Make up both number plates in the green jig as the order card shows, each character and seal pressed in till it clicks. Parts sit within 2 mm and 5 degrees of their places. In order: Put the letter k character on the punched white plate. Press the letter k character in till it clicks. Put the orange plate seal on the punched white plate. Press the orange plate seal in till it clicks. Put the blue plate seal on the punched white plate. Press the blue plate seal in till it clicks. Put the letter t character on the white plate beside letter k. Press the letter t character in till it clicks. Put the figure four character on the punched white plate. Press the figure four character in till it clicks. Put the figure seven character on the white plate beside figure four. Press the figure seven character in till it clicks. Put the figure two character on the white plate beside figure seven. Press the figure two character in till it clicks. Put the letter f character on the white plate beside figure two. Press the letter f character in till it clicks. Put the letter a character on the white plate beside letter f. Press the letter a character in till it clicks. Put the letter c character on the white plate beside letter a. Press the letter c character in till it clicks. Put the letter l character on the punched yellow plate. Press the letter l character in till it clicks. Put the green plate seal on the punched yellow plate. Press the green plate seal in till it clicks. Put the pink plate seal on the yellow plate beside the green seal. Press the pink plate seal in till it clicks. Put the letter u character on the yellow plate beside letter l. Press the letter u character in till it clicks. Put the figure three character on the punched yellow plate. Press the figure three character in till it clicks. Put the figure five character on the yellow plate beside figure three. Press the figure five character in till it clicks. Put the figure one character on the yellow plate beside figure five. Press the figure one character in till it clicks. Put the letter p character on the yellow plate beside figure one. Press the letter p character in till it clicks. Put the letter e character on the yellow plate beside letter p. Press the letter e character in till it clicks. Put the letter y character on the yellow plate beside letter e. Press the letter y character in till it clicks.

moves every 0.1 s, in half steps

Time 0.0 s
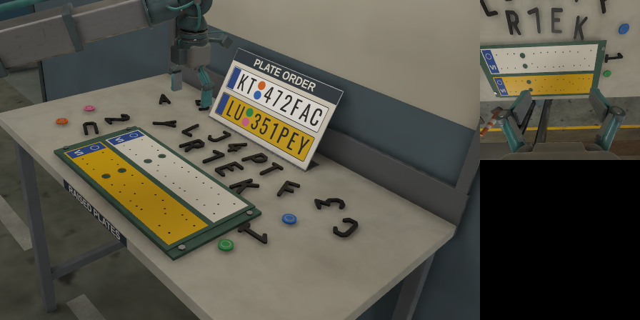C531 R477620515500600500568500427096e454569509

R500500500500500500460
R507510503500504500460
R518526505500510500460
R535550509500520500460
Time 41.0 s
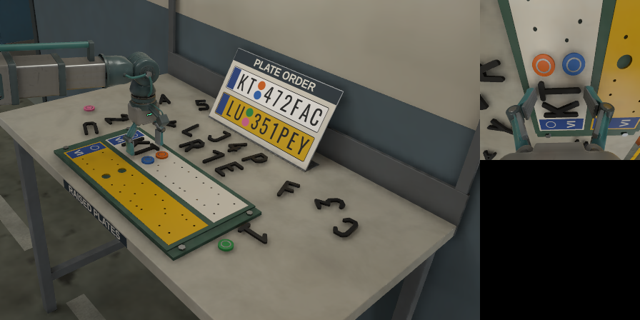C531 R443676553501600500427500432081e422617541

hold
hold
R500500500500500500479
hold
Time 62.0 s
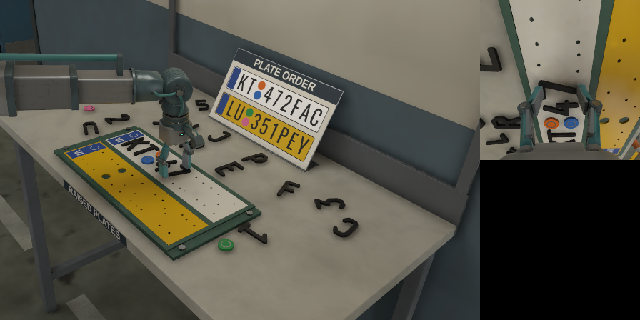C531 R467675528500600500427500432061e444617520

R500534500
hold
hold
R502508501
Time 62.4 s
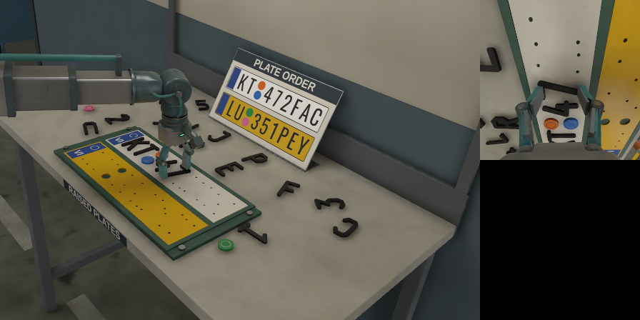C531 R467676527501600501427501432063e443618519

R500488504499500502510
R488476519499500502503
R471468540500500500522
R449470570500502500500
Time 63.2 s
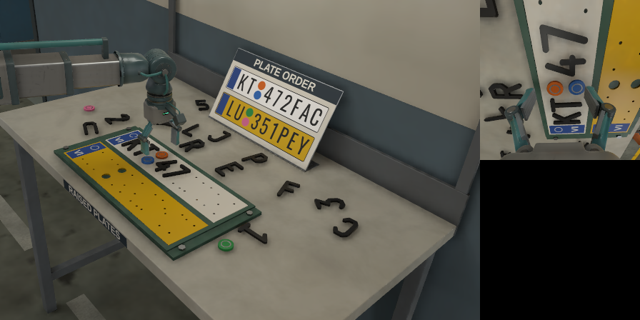C531 R455670545501600500426500433083e431613536

R410500626500506500500
R410500626
R410500626502506501500
R410500626
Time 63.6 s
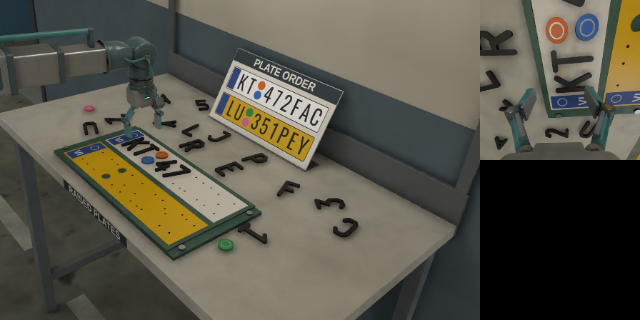C531 R438670569501600499424500436083e418613555

R410500626501506503500
R410500626
R411502624500506500500
R421508609
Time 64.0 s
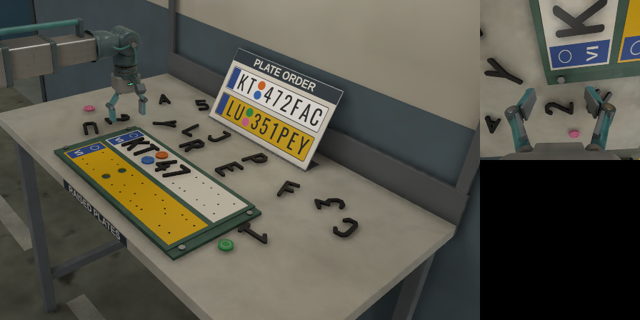C531 R423670591500600499422500438083e405613573

R435512591502504501500
R456514562
R474514539
R486510518
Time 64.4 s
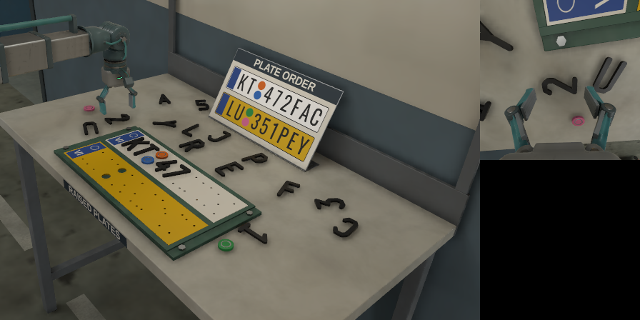C531 R414672603500600500421500439083e398614584

hold
hold
R499500502
hold
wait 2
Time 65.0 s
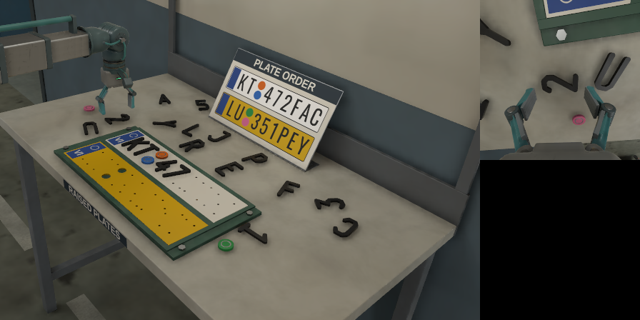C531 R413673605500600500421500439083e398615585

R500510500
R503522499500498500500
R503532499
R502532501500498500500
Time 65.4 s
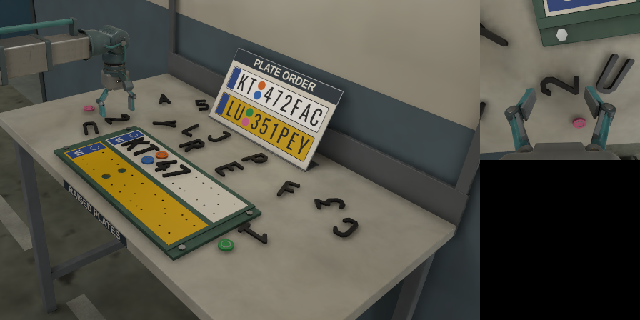C531 R414676604500600500421500439083e398617585

R502528501
R500522500
R500514500
hold
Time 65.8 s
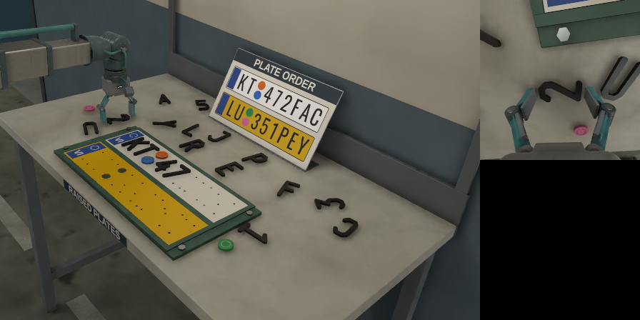C531 R414680604500600500421500438083e398621585

hold
R500500500500500500460
R500500500500500500460
R500500500500500500460
R500500500500500500460
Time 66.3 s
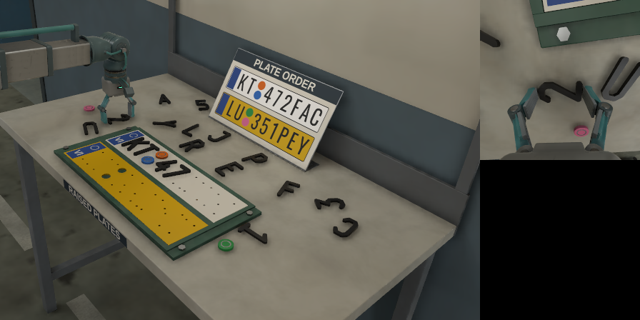C531 R414680604500600500421500438074e398621585

R500500500500500500460
R500500500500500500490
R500500500500500500490
R500500500500500500490
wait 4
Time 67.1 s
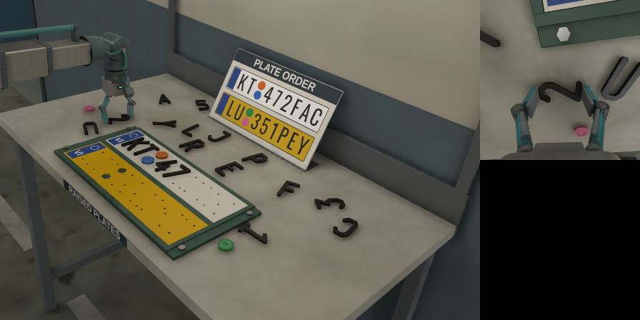C531 R414680605500600500421500438073e398621585

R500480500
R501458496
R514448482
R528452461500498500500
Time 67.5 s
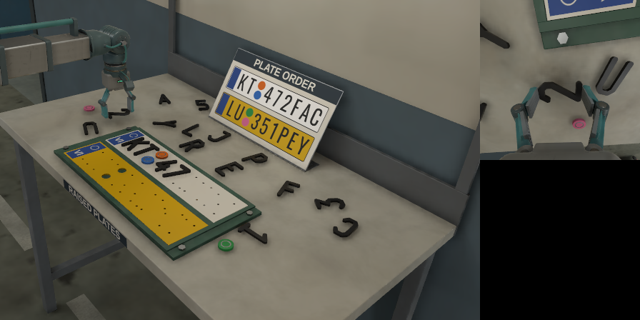C531 R414675604500600500421500438073e398617584

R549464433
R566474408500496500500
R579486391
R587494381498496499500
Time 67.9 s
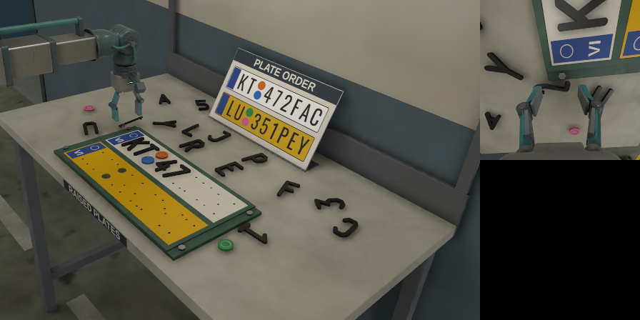C531 R426669588500600501422500437063e407612572

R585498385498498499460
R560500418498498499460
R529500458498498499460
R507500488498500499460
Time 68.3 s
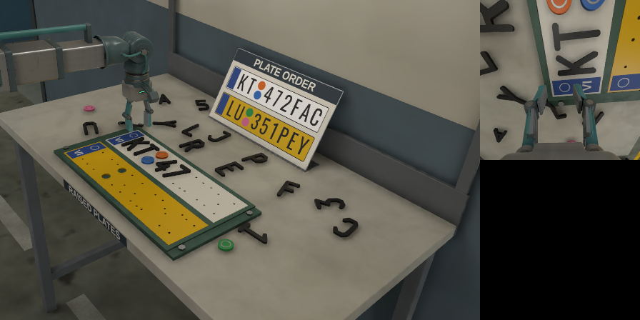C531 R435669575500600500423500436040e416612559

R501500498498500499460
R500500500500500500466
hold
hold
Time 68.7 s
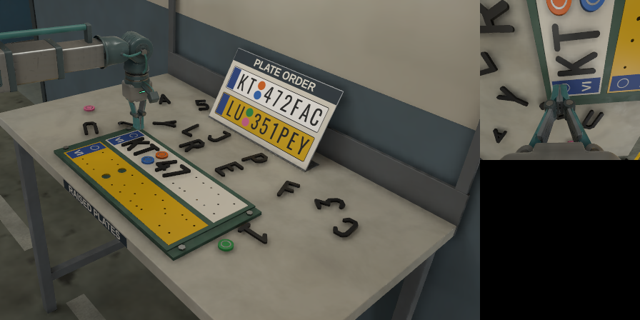C531 R435669575500600500423500436000e416612559

R495500513492512493540
R491500529484528487540
R482500551476548484540
R477500566472564485540
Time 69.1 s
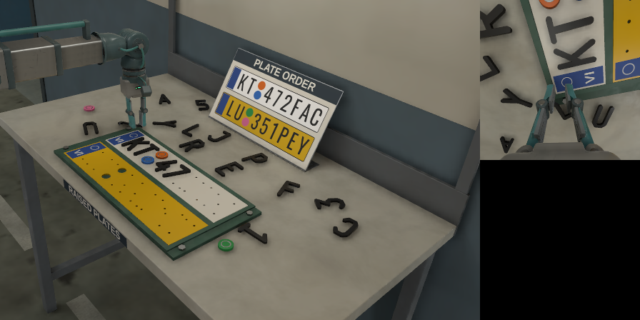C531 R434669579505600492415500447019e413612566

R471500579471576487540
R467500584469580490540
R470506576472574494537
R474512563478562496500
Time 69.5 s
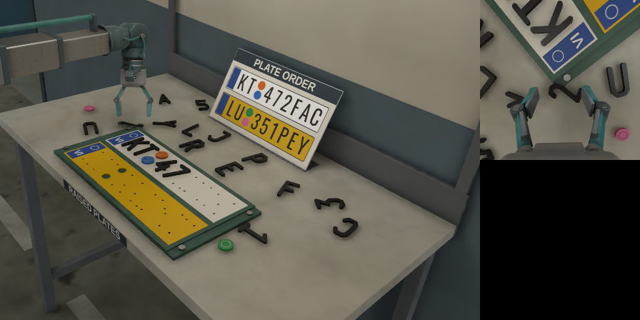C531 R428670593502596471400500493081e411614589

R481516544487544499500
R487514527494528500500
R494510515
R498504506500506500500
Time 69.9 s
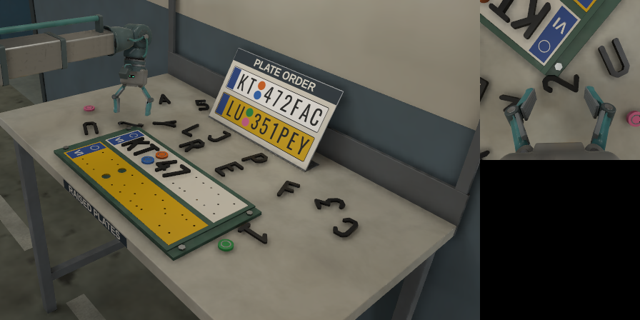C531 R426672598498594467400501509083e412617598

hold
hold
hold
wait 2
R499512497
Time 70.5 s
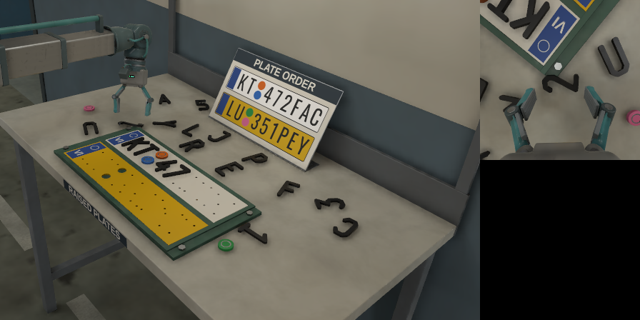C531 R426672598497594467400500510083e412617598

R498522493497500501500
R500530489496500500500
R500530489
R499528491
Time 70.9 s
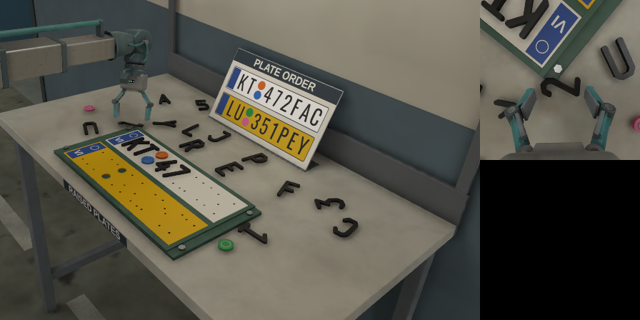C531 R426676597497594466400500510083e412621597

R499522491
R500514496
hold
hold
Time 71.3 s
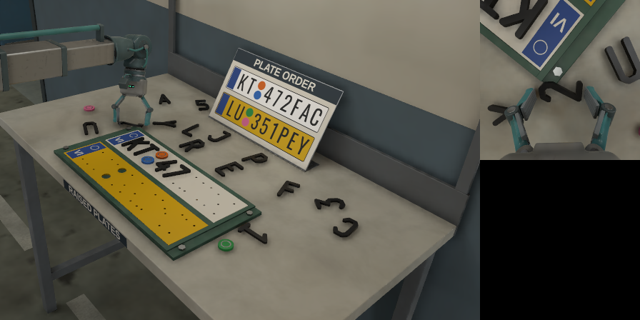C531 R426679596497594465400500510083e412624596

R500500500500500500460
R500500500500500500460
R500500500500500500460
R500500500500500500460
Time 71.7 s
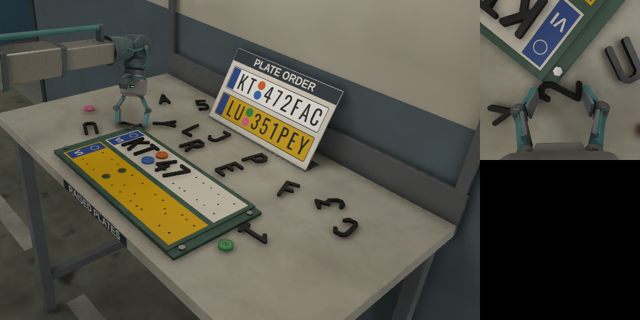C531 R426679596497594465400500510074e412624596

R500500500500500500490
R500500500500500500490
R500500500500500500490
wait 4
R499478504
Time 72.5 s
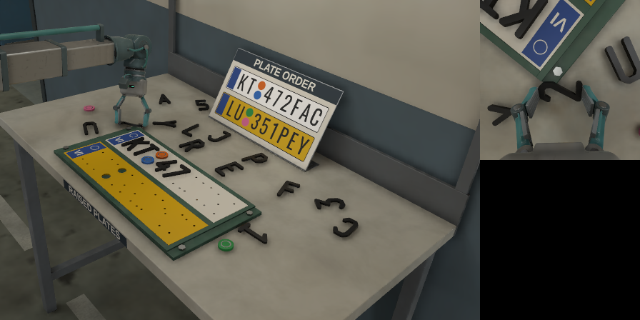C531 R426679596497594465400500510073e412624596

R501456503500498500500
R511448487506494500500
R527456463513486501500
R546470432517478500500
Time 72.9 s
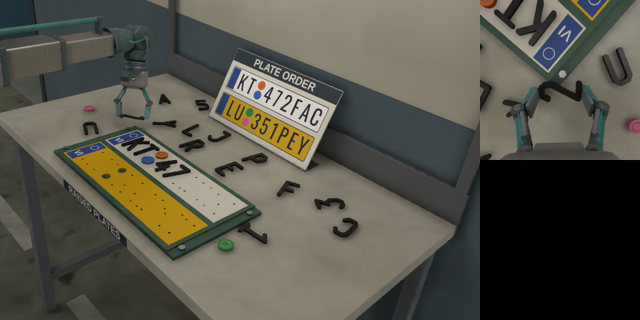C531 R428672594498595468400500506073e413617593

R561480408519470501500
R571490388519464501500
R577496378519462501500
R581500375519460501500
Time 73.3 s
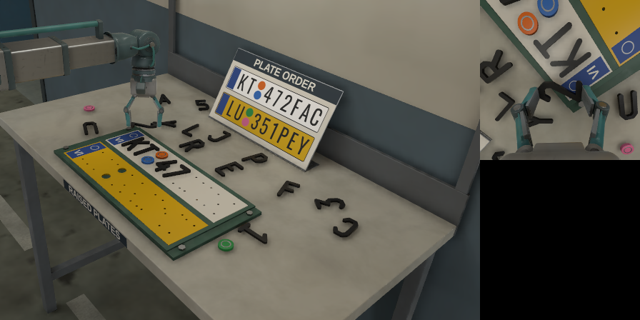C531 R441669574502598481401499484073e419613572

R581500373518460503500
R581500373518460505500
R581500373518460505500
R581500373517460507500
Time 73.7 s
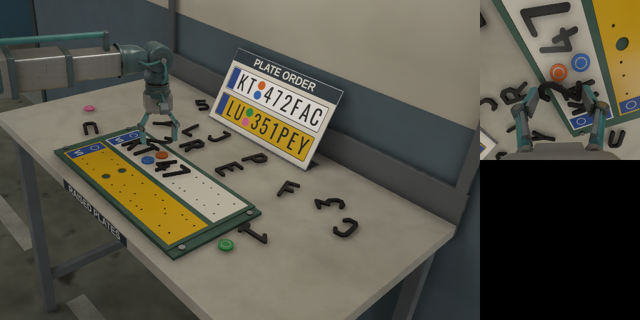C531 R454670552503600493408500462073e430612547

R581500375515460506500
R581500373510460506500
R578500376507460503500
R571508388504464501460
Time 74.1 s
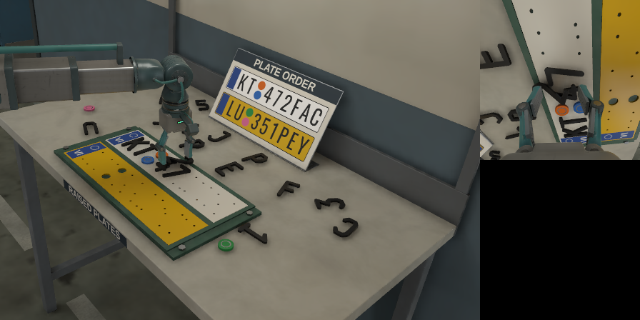C531 R468670531500600500419500441063e443612525

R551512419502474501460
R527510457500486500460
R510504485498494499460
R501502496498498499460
